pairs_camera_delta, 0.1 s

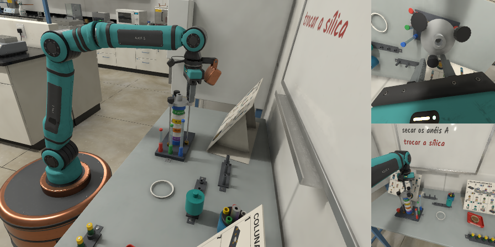R 20 -109 894, -7 87 49, -21 -49 85, 37. Camera 588, 7 -87 -49

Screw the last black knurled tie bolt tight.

position x=+0 y=+0 z=-1 rotation rx=+0.1 ry=+0.0 rz=+0.0 grip=-19
